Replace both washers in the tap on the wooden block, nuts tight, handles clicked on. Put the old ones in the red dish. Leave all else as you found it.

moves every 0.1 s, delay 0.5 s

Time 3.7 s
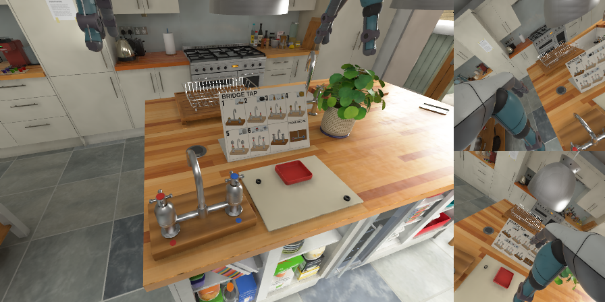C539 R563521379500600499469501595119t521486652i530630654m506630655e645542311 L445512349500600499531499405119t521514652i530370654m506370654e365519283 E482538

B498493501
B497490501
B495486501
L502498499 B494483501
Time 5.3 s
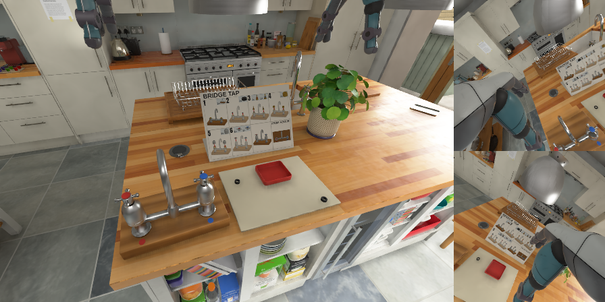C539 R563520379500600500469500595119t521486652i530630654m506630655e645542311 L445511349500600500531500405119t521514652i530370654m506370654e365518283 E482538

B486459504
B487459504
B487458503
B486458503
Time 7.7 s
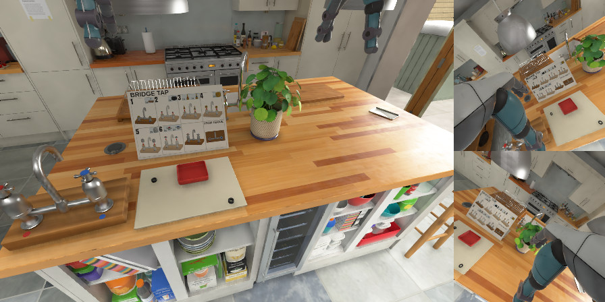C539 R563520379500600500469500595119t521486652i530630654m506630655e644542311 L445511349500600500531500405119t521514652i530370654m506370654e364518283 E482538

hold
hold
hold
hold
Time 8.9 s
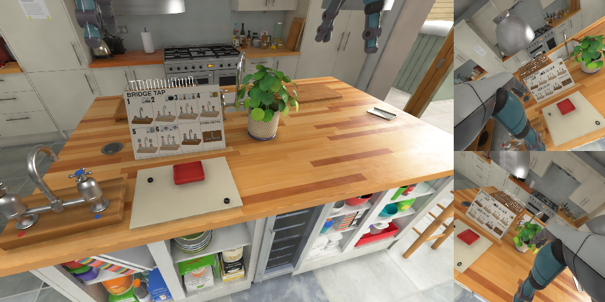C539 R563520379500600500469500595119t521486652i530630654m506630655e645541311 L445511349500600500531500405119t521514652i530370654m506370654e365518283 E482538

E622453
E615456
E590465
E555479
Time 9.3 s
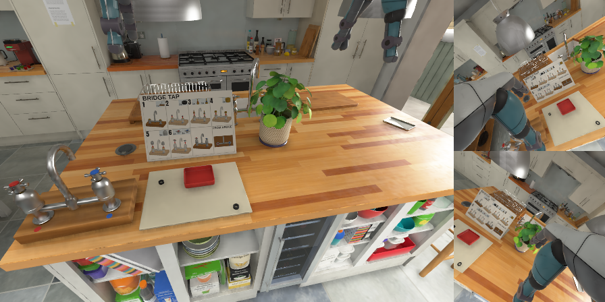C536 R584521367500600500483500599119t521486652i530630654m506630655e655543288 L463512355500600500516500401119t521514652i530370654m506370654e374519301 E490535

hold
hold
hold
hold
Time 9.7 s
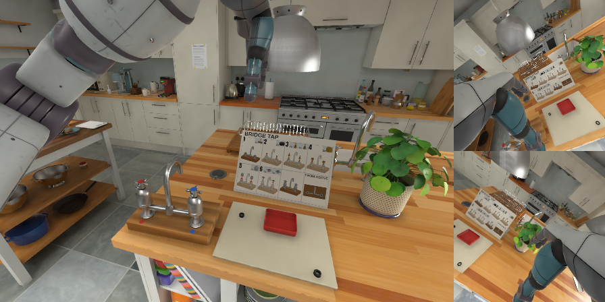C526 R634525317500600500526500597119t521486652i530630654m506630655e666546216 L518516357500600500474500404119t521514652i530370654m506370654e416523346 E515525

hold
hold
hold
Li498500500m500512500
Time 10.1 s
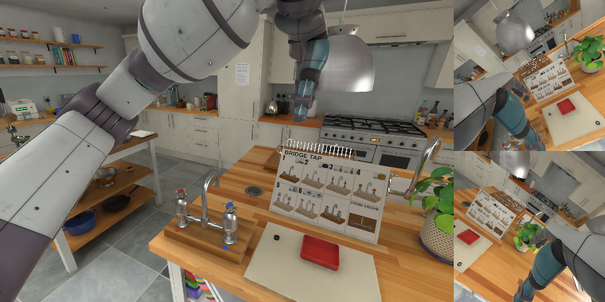C523 R645526298500600500539500592119t521486652i530630654m506630655e662547193 L536517353500600500461500408119t521514652i530370654m506370654e432524356 E523522

Li495500500m500542491
Li493500499m501567464
Li494500499m502558446
Lm501531455
Lm501509479
Lm501503491
Lm501500494
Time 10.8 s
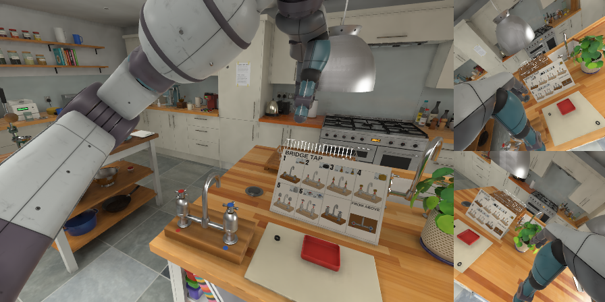C523 R645526297500600500539500592119t521486652i530630654m506630655e662547193 L536517353500600500461500408108t521514652i526371653m506400650e432524356 E523522

hold
hold
Ri498500500m500490500 Lm500500499
Ri496500500m500463493
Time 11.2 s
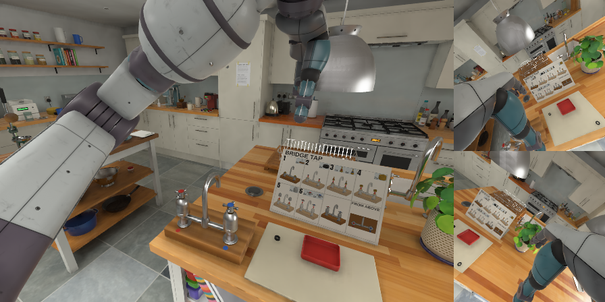C523 R645526297500600500539500592119t521486652i530630654m506630655e662547193 L536517353500600500461500408085t522514652i522371653m508446599e432524356 E523522

Ri493500499m501436468
Ri494500499m502440450
Rm503465449
hold
hold
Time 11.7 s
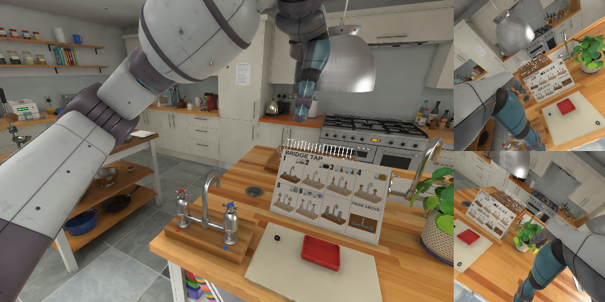C523 R645526297500600500539500592119t521486652i530630654m506628655e662547193 L536517353500600500461500408085t522514652i522371653m509445593e432524356 E523522

Rm500499496
hold
hold
hold
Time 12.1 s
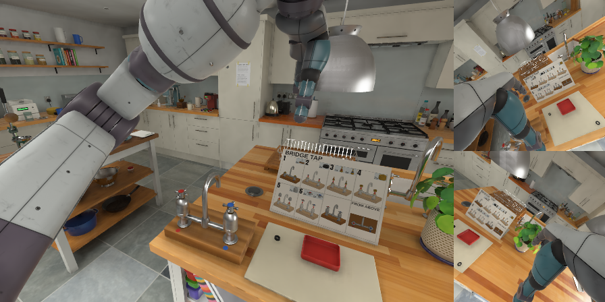C523 R645526297500600500539500592087t521486652i522629653m508557606e662547193 L536517353500600500461500408085t522514652i522371653m509446593e432524356 E523522

R485505510500498500500t500503501i499490502 L491506506500502500500t500497501i500510502e482500498
R468511521500495500500t500506501i499486502 L483512512500505500500t500494501i500514502e464500495
R455515529500493500500t500509501i500485501 L475517518500507500500t500491501i500515501e452498491
R452514531500493500500t500510500i500488500 L472517521500507499500t500490500i500512500e448496487
R451515531500493500500t500510500i500490500 L471519520499507499500t499490500i499510500e448501486
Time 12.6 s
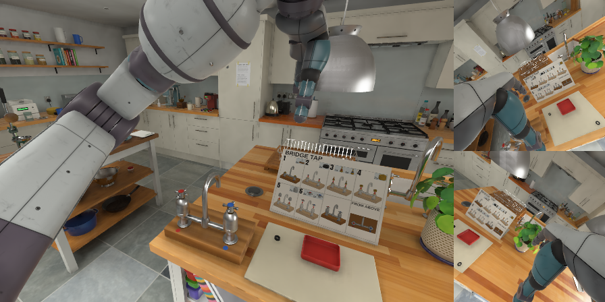C523 R645526297500600500539500592086t521486652i522629653m508554593e662547193 L536517353500600500461500408085t522514652i522371653m509446593e432524356 E523522

R453516530500493500500t500511500i500490500 L472519519500508499500t500489500i500510500e454511488
R455517530500493500500t500511500i500489500 L472520520500508499500t500489500i500511500e460520490
R454517531500492500500t500511500i500489500 L472521521500508499500t500489500i500511500
R453515532500492500500t500511500i501489500 L472520521500508500500t500489500i500511500
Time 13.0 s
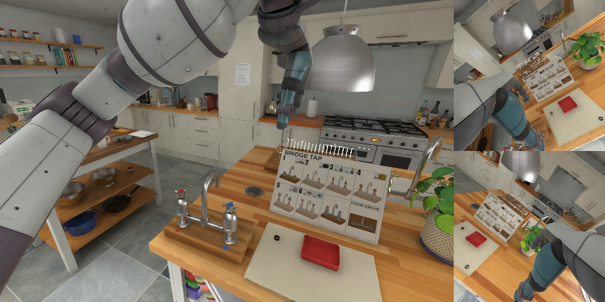C523 R632530306500600500533500595070t522494653i521613654m508554593e662548200 L529522357499600500454500411069t522506653i522387654m509446593e421523354 E523522

R452516531500493501500t500511500i500495500 L471521521499508500500t500489500i500505500
R452516530501493501500t500511500i500496500 L471519521499508500500t500489500i500505500
R453516530501493500500t500510500i500496500 L471519520500507499500t500490500i501504500e472524488
R453516530500492500500t500501500i500495500 L472520519500507499500t500499500i500504500e473522487
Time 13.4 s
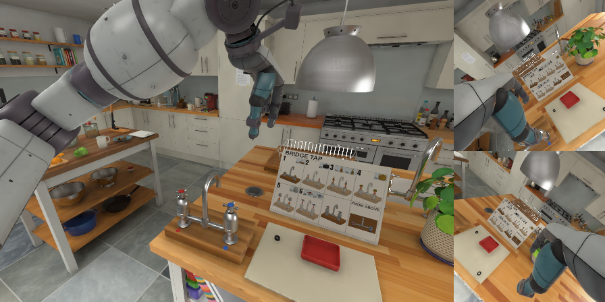C523 R612537318500600500523500597050t522508653i521600654m508554593e661551217 L517530366499600500445500417049t522492653i522400654m509446593e402527349 E523522

R453516531500492500500t501512498i502484497m500500497 L472521520500508500500t501488498i502516497m500500497
R453516531500493501500t500501500i500499500m500501501 L471520521500508500500t500499500i500501500m499500500
R453517531501493501500t500499500i500502500 L471520521500508500500m500500501
R453516530501493500500t499498501i499507502 L472520520500508500500t499502501i499492502
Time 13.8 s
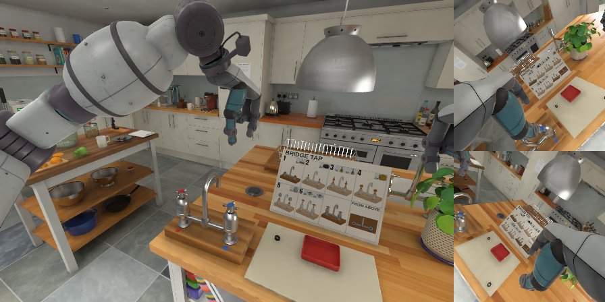C523 R593544331500600500512500599032t522521653i522593654m508554592e657553234 L506538374499600500435499424032t521479653i522408654m509446593e389536344 E523522

R453516529501493500500 L472520520500508500500
R453516530501493500500 L472520520500508500500t500499500
R453516530500492501500 L471521520500507500500
R453516531501492501500 L472521520500507499500e482506485
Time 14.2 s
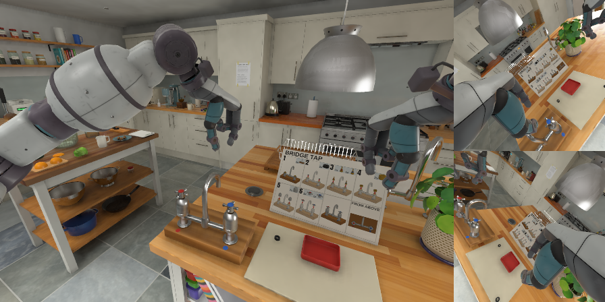C523 R573550344500600499502501600022t522528653i523585654m508554592e649555252 L494547382500600500427500432021t522472653i523416654m508446592e378544339 E523522

R453516531501493500500 L471520520500508500500
R452517530501493500500 L471520520500508500500
R453516530501493500500 L472519520500508500500
R453516531501493501500e465509529 L472521520500507500500
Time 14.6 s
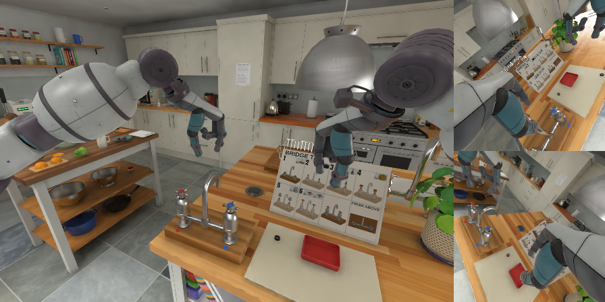C523 R554557356500600499491501600026t521526653i522589655m508555593e639557269 L483555391499600500419499441025t521474653i522411655m509446593e370549333 E523522

R453516531501493501500e463509529 L473521520500507500500
R453516530501493500500e463507527 L475523518501507500500
R455518530501493500500 L477527516500507500500
R457522528501493500500 L482526512500505500500
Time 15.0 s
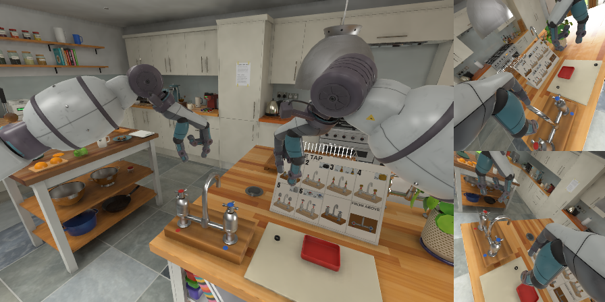C523 R534563369500600499481501598025t521527653i522589655m508555593e626559283 L471563399500600499413500450025t521473653i522411655m509446593e364552328 E523522

R463528524501494501500 L487525509500503500500
R478532515501496501500 L493523505
R493529507 L498520502
R501518501 L501512500
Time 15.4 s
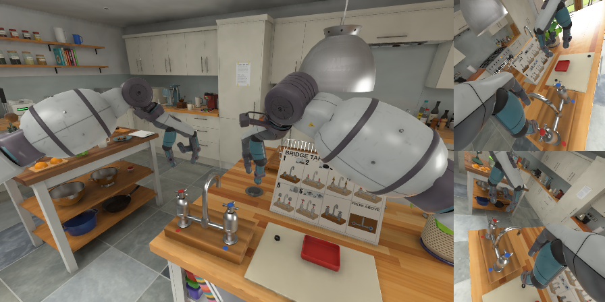C523 R514570381501600499471501596025t521527653i522589655m508555593e611561296 L460573407500600500408500460025t521473653i522411655m509446593e361555324 E523522

R502506499
hold
L499500500500501500500
L499501500
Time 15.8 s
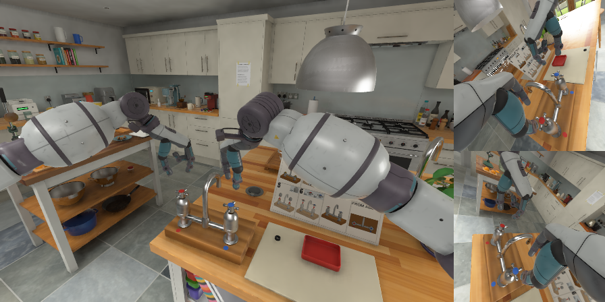C523 R501582389501600499464501593025t521527653i522589655m508555593e599565302 L455583410500600499407500464025t521473653i522411655m509446593e360557322 E523522

hold
hold
hold
hold
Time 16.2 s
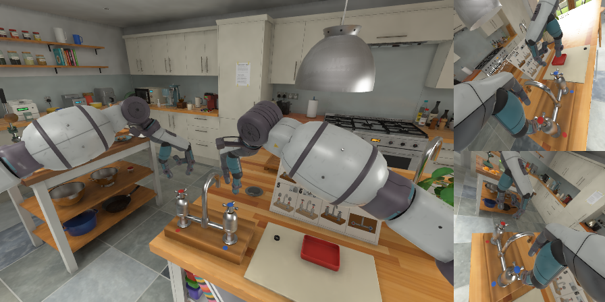C523 R501585390500600500464500593025t521527653i522589655m508555593e599568302 L455585410500600500407500464025t521473653i522411655m509446593e358558322 E523522

R501500500 L501499500
hold
hold
L500500500
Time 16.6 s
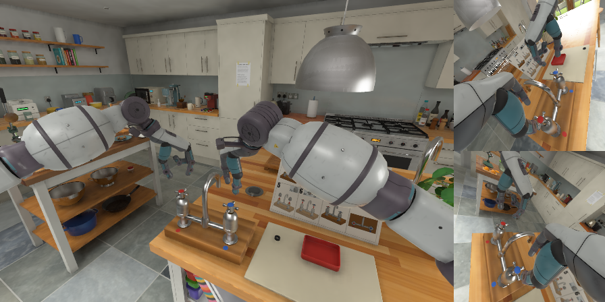C523 R501585390500600500464500593025t521527653i522589655m508555593e599568302 L455585410500600500407500464025t521473653i522411655m509446593e359558322 E523522

hold
R500505501t500501500i500499500e498506500 L499505501t500499500i500501499
R499515502 L499515503
R499525503 L499525504i500501500
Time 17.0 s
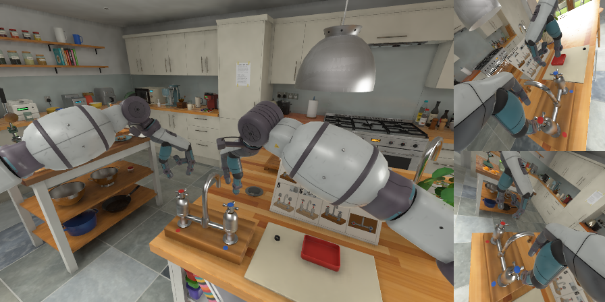C523 R502585390500600500464500593025t521527653i522589655m508555593e600568302 L456585410500600500407500464025t521473653i522411655m509446593e359558322 E523522

R499531503 L500530504e498503498
R500532502 L500532502
R500532500 L500531500
R501526500t500504500i500495500 L499527499t500497500i500504500
R500522499t500505500i501493500 L499521499t500495500i501506500
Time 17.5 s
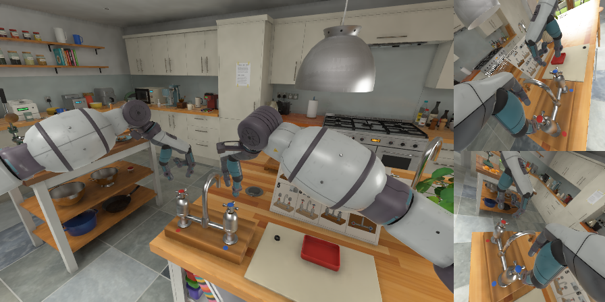C523 R501590390500600500464500593024t521527653i522589655m508555593e599572301 L455590411500600499407500464023t521473653i522412654m509446593e359559322 E523522

R500514500t500505500i501493500 L500514500
R499506500t500504500i501493500 L500507500t500496500i501506500
Rt500504500i501494500 Lt500496500i500505500
Rt499504500i500493500 Li500505500
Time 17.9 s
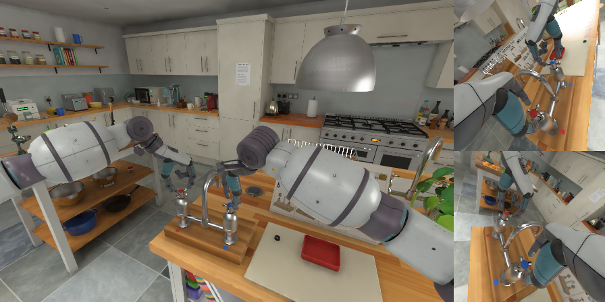C523 R501601391500600500464500593024t521528653i522589655m508555593e600577300 L455601411500600499407500464023t521472653i522412655m509446593e358561321 E523522

R500500500t499504500i500493500 Lt499496500i500505500
Rt500505500i500499499 Lt499496500i500501500
Rt500502500i501495499 Lt499496500
Rt501514496i503483495m500499498 Lt500495500
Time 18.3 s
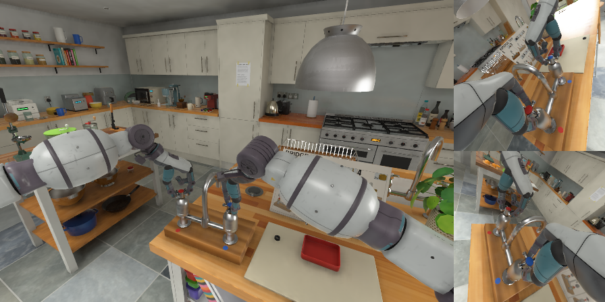C523 R501606391500600500464500593014t522533653i524580655m508555593e600580299 L455606411500600500407500464014t522467653i523419655m509446593e357562320 E523522

Rt502526491i505470489m500499496 Lt500494498i501509498m500500499
Rt503535485i507462482 Lt502481494i504523493m500500496
Rt503535486m500500496 Lt503470489i506533487
Ri507462483m500500496 Lt503467487i506534485m500500496
Rt503535486i507463483m501500496 Lt503466486i507534484m500500496
R500500499500500500500m501500496 Lm500500496
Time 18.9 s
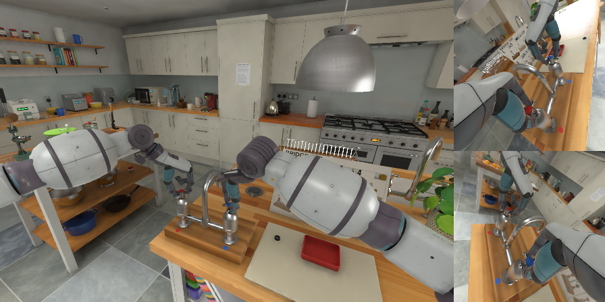C523 R501606391500600500464500593009t522537654i524577656m508555593e600580299 L455606411500600500407500464009t522463654i523421655m509446593e357562320 E523522

Lm500500496
Rm500500496 Lm500500496
R500498499
R500496499m500500496 Lm500500496
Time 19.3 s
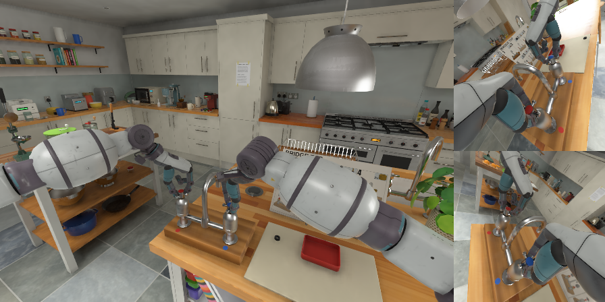C523 R501606391500600500464500593007t522538653i524575655m508554588e600580298 L455606411500600500407500464006t523461653i524425655m509446589e357562320 E523522

R500494499
R500492499m500501498
R500489499 L500498499m500499498
R500490499t505532488i506466485m500501499e497497502 L500496499
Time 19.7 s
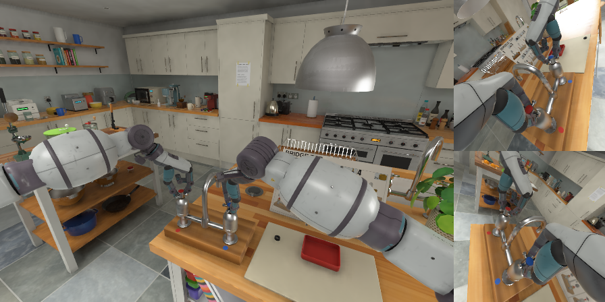C523 R501606391500600500464500593007t522538653i524575655m509554583e600580298 L455606411500600500407500464005t522461653i524425655m509445584e357562320 E523522

R500491500t506526492i505472489m500501498 L500493499
R500491500t506523493i504474490 L500491500
R501491499t506526491i500471488 L500489499
R501494499t510530489i497469485m500500501 L500493499t504473490i505528489m500500499
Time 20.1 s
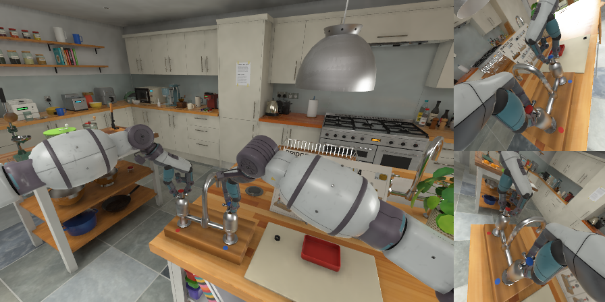C523 R501605390500600500464500593006t520538653i524574655m509555579e600579298 L455606411500600500407500464005t522461653i524425655m509445580e357562320 E523522

R500497500t511534487i500466483 L500491500t504479493i504522492m500499498
Rt512535486i497465482 L500489501t504486496i503515495
R500495500t513536486i504465483 L500483500
R502486498i506466484 L500475500m500500501
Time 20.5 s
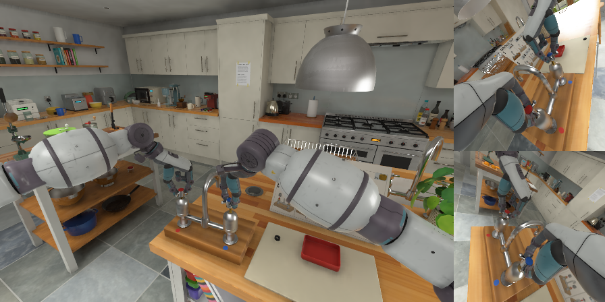C523 R501601391500600500464500593005t517539653i533573656m509556578e600578299 L455604411500600500407500464005t520461653i524425655m509444579e357562320 E523522

R508482495 L503464502t503481494i502519493
R517489492 L509458507t503477493i503522492
R527500489 L520462517t504474491i504526490m500501501e524493524
R533507487t505536485 L533476528t504471489i505529488e535496532
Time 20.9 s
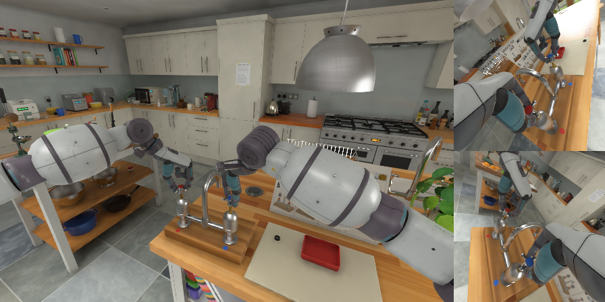C523 R501599391500600500464500593007t520538653i525573655m509556578e600577300 L455601411500600500407500464007t521461653i524425655m509443577e358561321 E523522

R536512486 L540488535t505467487i506532486e543499536
R535515486 L542494538t506466487i504533485e547500536
R534516486 L541494538t509468487i498533484e548498533
R534516485 L541494536t510467487e550496531
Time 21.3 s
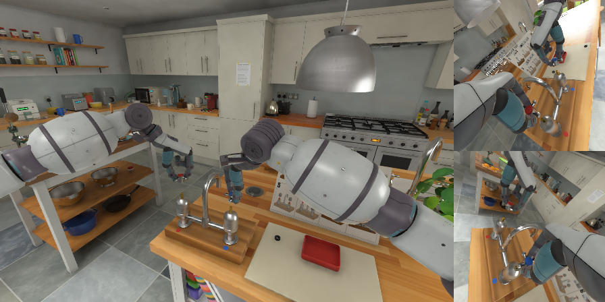C523 R505594389500600500464500593008t524537654i524573655m509556578e603574299 L457587413500600500407500464007t521461653i524425655m509443578e361559324 E523522

R535516484t504536485 L539498535i506532485e548497526
R535517484 L537508533e545500522
R534519485 L527526524e531508513
R532521486 L513542513502500501500e511516503
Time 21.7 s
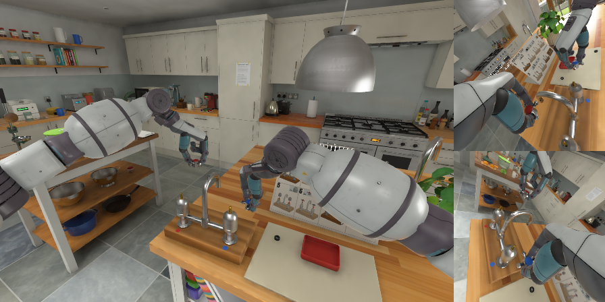C523 R518599383500600500464500593007t524537653i524573655m509556578e614578290 L471580426500600499407500464005t518460652i526425655m509444578e377558338 E523522

R528523488 L502553504e497522496
R522527488 L498557500e493525495
R516531492 L498556499e494524494
R510537496 L499556500t509466486e496523494
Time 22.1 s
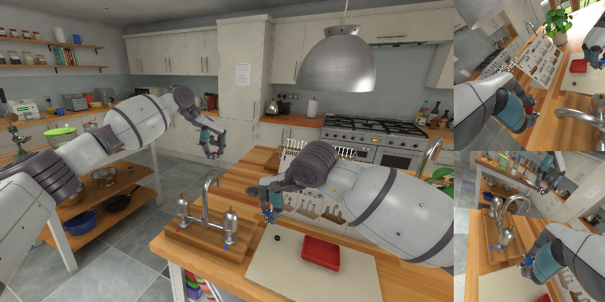C523 R532605377500600500464499593007t524537653i524573655m509556578e625582279 L487580440500600498407500465005t520461653i525425655m509444578e397557349 E523522

R504540499t503536486 L501555500e498522495
R501542500 L500557500e500523496
R500540500 L499556500e501523496
R500533500 L499554500e503522496
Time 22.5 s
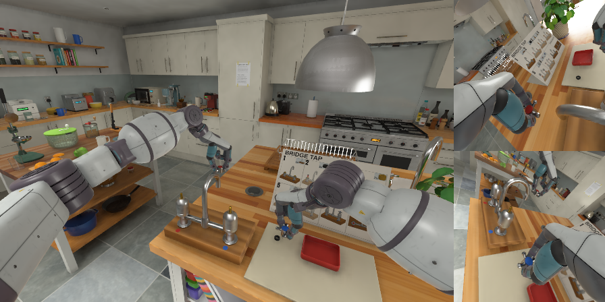C523 R545617371500600500464500593007t524537653i524573655m509556578e634589265 L490602444499600500407499464005t520461653i525425655m509444578e400567349 E523522

R500528499 L500550499e504521496
R500523500 L500543499e505518497
R500519500 L499532500e504513497
R500514500 L500522500e503509498
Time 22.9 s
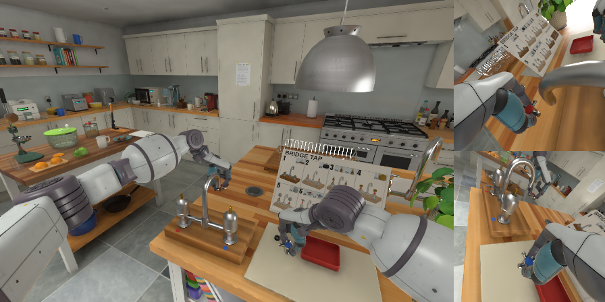C523 R547634371499600500464500593007t523537653i524573655m509556578e633596262 L490626444499600500406499465005t523461653i525425655m509444578e399577347 E523522

R500510499 L500514499
hold
hold
R500503500
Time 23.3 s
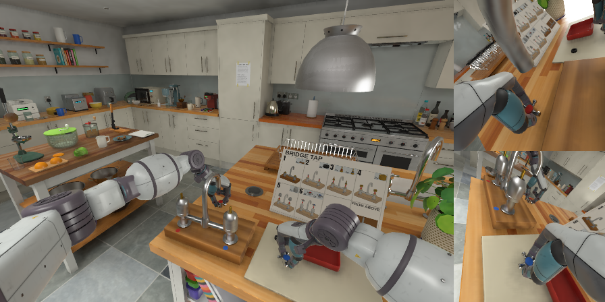C523 R547644370500600500464500593007t523537653i524573655m509556578e632600260 L490644444500600499407499464005t523461653i525425655m509444578e401583346 E523522

hold
R500502500t502519495i503482494 L500502500t503482495i502517494
R500500500t501500500i500499500 L500500500t499500500i500501500
R500499500t500499500i500501500 L500499500t500501500i500499500
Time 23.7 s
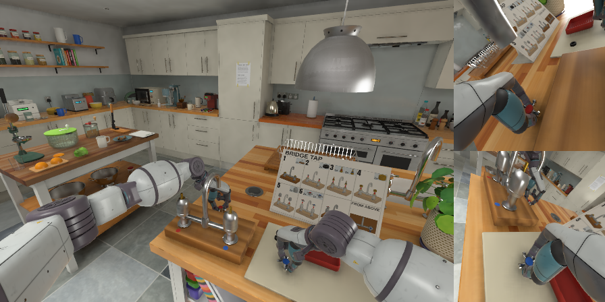C523 R547648371499600500464499593007t523538653i524574655m509556578e632602260 L490649444500600500407500464005t523461653i525425655m509444578e402586346 E523522

hold
Ri500501500 Lt501499499i500499500
Rt500500499i500501500 Li500499500
R500494500t500496499i499505499m500500501 L500494500t501503500i500495500m500500501
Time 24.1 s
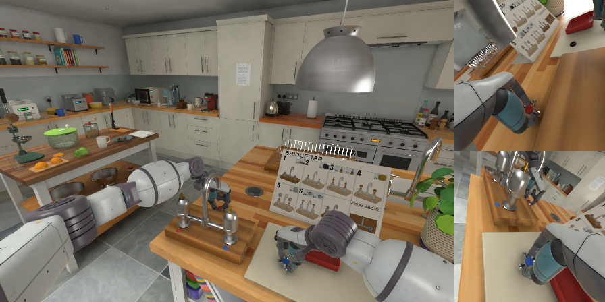C523 R547647371499600500464499593009t522536653i524574655m509556578e632602260 L490649444500600500407500464007t523462653i524425655m509444578e402586346 E523522

R500485500t500493500i499510499m500501504 L500485500t500508500i499490500m500501507
R501471500t499490500i498513499m500500506 L500470500t499511500i498487499m500502509
R501458499t499494500i499509500m499498509 L500458499t498507500i498492500m500502509
R501454499t499499500i499503500m499498509e504482508 L500455499t499502500i499498500m500500507e494480503
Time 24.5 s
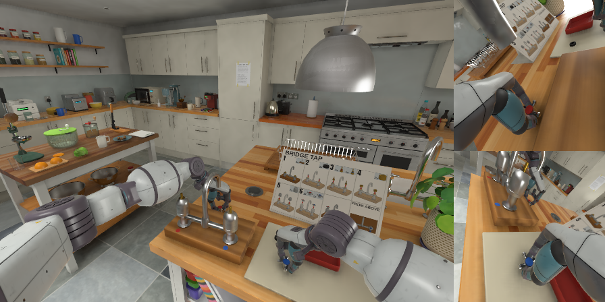C523 R547647370499600500464500593011t522535653i524576656m509556578e632602259 L490649443500600500407500464010t523464653i524423655m509444578e402585345 E523522

R500460499m500499507 L499461499m500499505e495482503
R500475499i500499500m500500504 L500475499e498489502
R500488500m500500502 L500489500e500495501
hold
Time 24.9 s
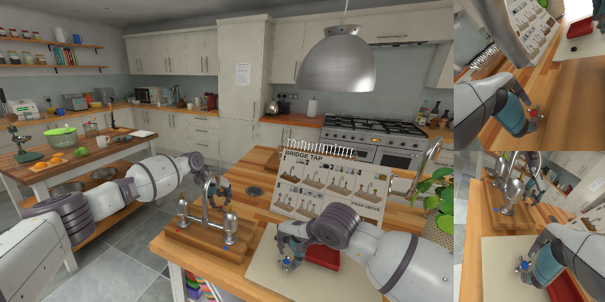C523 R547639370500600500464500593025t522527653i522587654m509556583e633599260 L490641443500600500407500464023t523472653i523412654m509446586e401583346 E523522

Rm500500501 L500501500
hold
hold
hold
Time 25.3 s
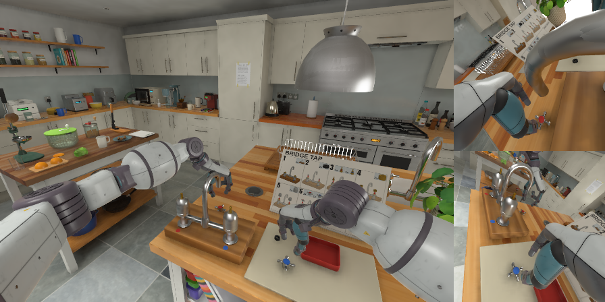C523 R547625370500600500464500593024t521527653i522589655m509554592e634593263 L490627443500600500407500464024t522473653i522412655m509446592e399576347 E523522

hold
R499500501
hold
R500500500 L499500500
